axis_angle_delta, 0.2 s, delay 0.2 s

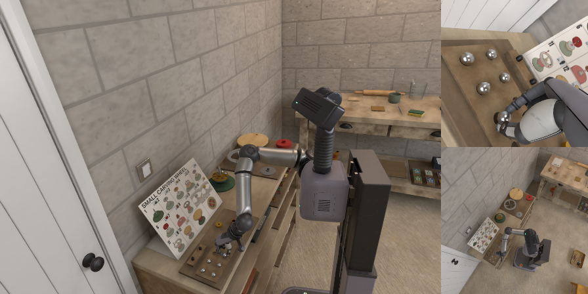R 437 139 37, 0 0 -100, 100 -1 0, 6, tips 12 25 105, 13 52 106, 6 37 56, -8 35 50. Base. Camera 179 902 976, 24 -85 -47, -97 -22 -11

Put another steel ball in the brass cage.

position: 2.0 -6.7 3.9; rotation: 0.05 0.19 -0.98 7.6; gripper: 0.0; thumb: 0.1 0.8 -0.2; index: 0.1 -1.0 -0.3; middle: 0.0 0.0 0.0; ring: 0.0 0.0 0.0
base: 0.0 0.0 0.0
